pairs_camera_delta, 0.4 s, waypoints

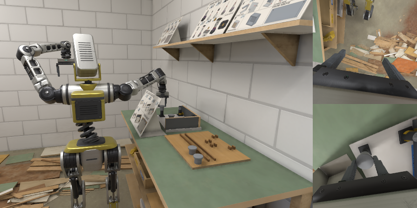R 50 12 1801, -2 97 23, 100 1 6, 48. L -653 -216 1494, -1 98 22, -96 5 -28, 110. Base. Camera 1371, 1 -98 -22

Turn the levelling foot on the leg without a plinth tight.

R: position x=-1 y=+0 z=+0 rotation rx=-0.9 ry=+48.4 rz=+11.3 grip=-4 | L: position x=+0 y=+0 z=+0 | base forward=+0 left=+0 turn_left=+0.0
